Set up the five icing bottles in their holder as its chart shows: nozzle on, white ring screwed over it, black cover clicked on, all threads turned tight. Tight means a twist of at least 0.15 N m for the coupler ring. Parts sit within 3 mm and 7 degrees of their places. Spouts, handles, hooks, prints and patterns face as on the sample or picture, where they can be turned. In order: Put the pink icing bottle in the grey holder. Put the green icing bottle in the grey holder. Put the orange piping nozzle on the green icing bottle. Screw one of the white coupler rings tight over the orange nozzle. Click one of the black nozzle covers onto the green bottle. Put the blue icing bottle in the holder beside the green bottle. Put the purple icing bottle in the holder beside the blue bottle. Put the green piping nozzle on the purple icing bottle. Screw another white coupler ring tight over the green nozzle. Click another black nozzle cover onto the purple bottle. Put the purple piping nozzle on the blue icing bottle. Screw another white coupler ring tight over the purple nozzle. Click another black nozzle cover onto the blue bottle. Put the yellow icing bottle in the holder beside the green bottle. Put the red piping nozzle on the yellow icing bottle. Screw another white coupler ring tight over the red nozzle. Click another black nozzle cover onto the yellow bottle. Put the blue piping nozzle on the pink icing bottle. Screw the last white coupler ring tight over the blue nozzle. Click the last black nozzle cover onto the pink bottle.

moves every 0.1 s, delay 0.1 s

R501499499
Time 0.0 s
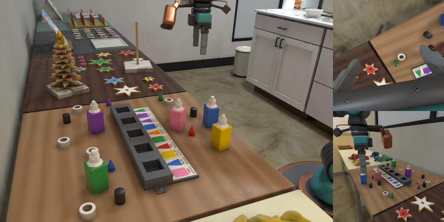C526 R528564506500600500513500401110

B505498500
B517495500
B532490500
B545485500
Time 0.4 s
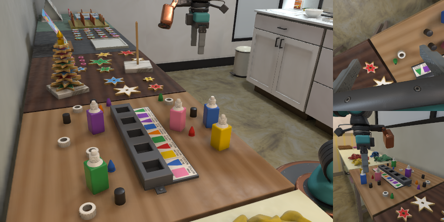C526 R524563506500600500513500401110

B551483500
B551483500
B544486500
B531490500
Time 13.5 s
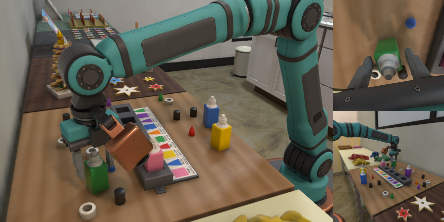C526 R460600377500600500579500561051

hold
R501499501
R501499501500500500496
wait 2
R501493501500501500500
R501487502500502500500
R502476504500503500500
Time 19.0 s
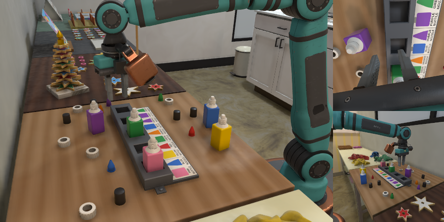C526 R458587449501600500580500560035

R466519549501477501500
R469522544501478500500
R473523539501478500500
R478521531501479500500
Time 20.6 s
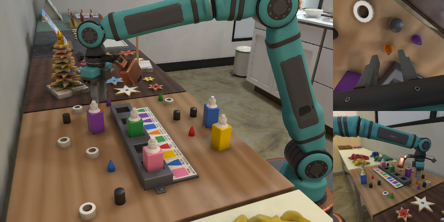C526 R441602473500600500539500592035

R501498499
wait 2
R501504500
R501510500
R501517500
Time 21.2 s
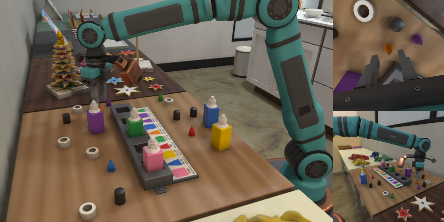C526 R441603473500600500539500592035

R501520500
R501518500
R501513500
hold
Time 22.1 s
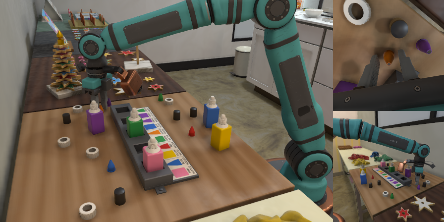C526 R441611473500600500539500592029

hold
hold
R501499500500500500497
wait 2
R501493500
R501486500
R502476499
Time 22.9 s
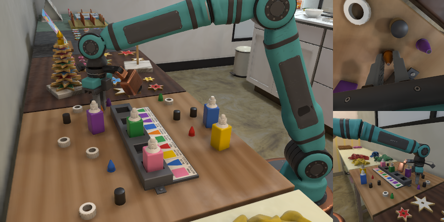C526 R441609473500600500539500592017

R504470496
R510466487
R517466477
R526466465
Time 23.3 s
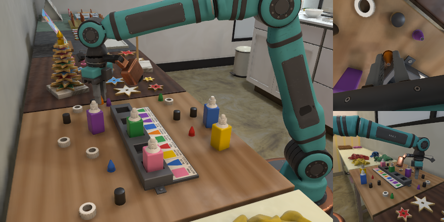C526 R444598469500600500539500592017

R532468457
R536470452
R537473450
R538476450500500500500
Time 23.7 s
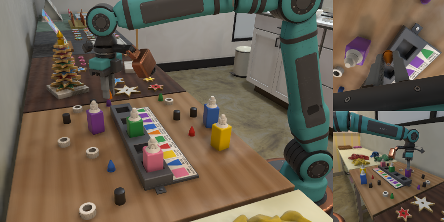C526 R454589455500600500539500592017

R538478450
R536482452
R533485455
R529491462
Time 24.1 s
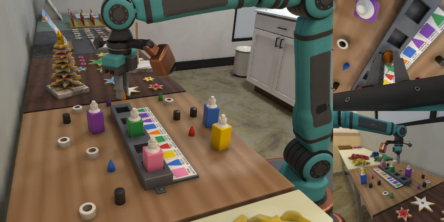C526 R468581437500600501539500592017

R524496469
R516501480
R509503489
R504504496
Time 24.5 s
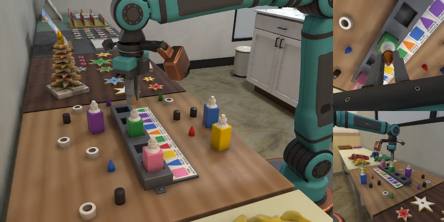C526 R476580426500600501539500592017

hold
hold
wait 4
R501499502
hold
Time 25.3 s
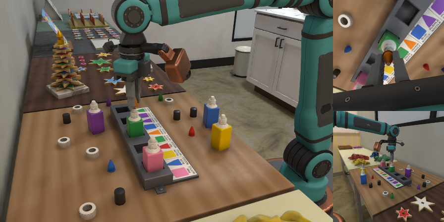C526 R476581425500600500539500592017

hold
hold
R500501500
R500504500
R501508500
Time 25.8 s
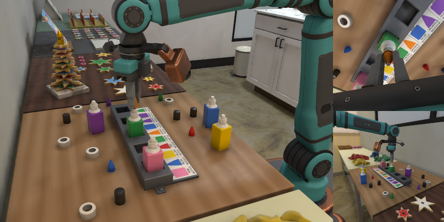C526 R476582426500600500539500592017

R501508500
R501507500
R501505500
R501503501
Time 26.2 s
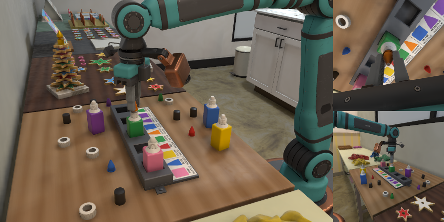C526 R476585425500600500539500592017

R501501501500500500517
hold
hold
hold
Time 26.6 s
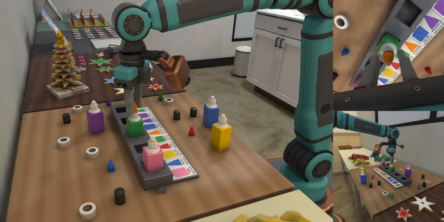C526 R476586425500600500539500592034

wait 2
R501493500
R501487500
R499479500
R495475500
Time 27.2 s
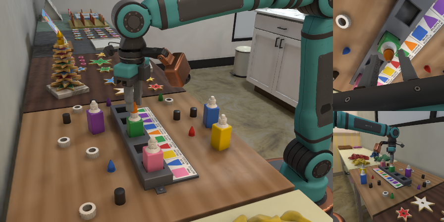C526 R476583425500600500539500592034

R484479500
R473488499500500500514
R460502498
R451512496
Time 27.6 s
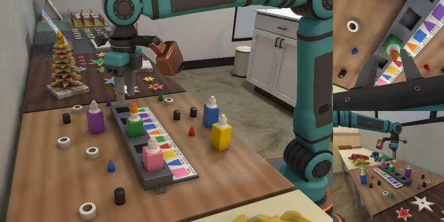C526 R469577425500600500539500592048

R446520496
R445525496
R446528496
R448530496
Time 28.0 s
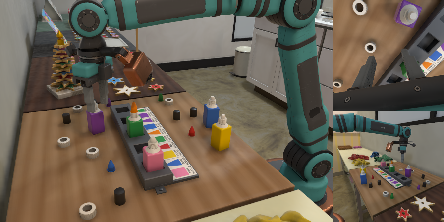C526 R449585423501600500539499592048

R452530497
R458528498
R466524498
R475519498
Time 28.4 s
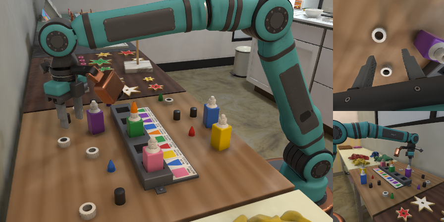C526 R432596422501600500539499592048

R484514499
R491509500
hold
R500501500
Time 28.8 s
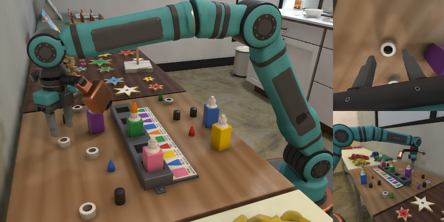C526 R426602421500600500539500592048

R501499500
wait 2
R501504501
R501510501
R501518501
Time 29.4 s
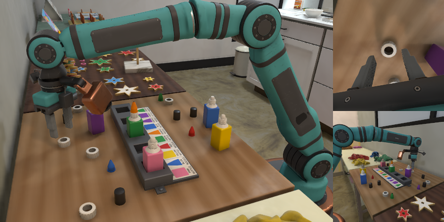C526 R426603421500600500539500592048

R500521501
R501519501
R501513501
R501505500
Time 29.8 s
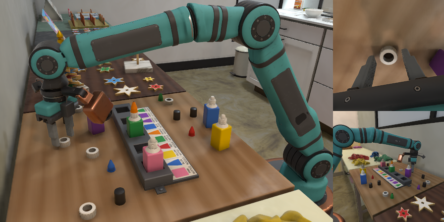C526 R425610421500600500539500592048

R501501500
hold
R501499501500500500474
hold
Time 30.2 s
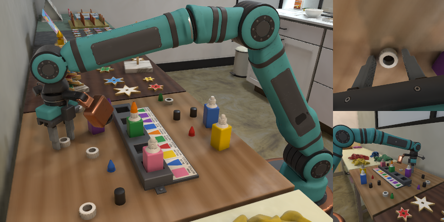C526 R426612421500600500539500592045

hold
hold
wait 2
R501494500500498500500
R501487500500497500500
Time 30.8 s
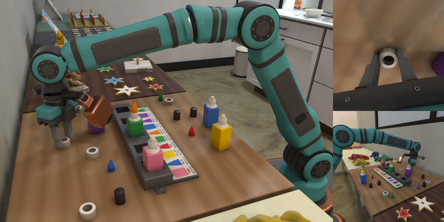C526 R426612421500600500539500592032

R502475500500495501500
R505464501500494501500
R514455502500492500500
R525450503500490500500
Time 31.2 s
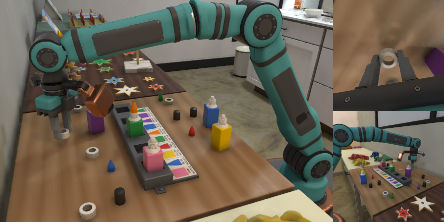C526 R426603421500600500533500594032

R536452503500488500500
R544456503500488500500
R550463504500487500500
R553469505500487500500
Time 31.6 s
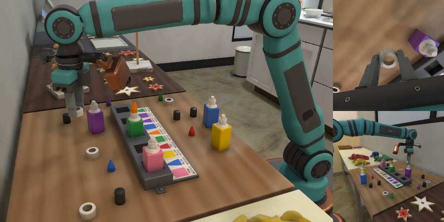C526 R440586422500600500519500598032

R556474505500487500500
R557478505500488499500
R555483505500488499500
R550489505500488499500
